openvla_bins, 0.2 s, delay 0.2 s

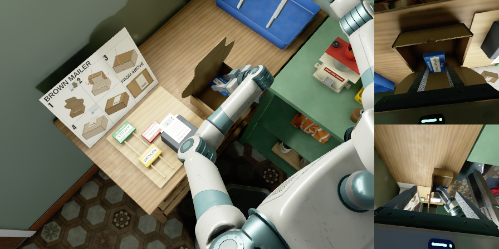R 259 -421 1148, -38 69 61, 75 62 -23, 128. L 136 -174 1245, -44 -7 90, -66 70 -27, 54. Base. Camera 2069, 1 -36 -93

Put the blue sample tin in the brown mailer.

128 128 128 128 128 128 255 125 134 151 128 129 129 86 128 128 128
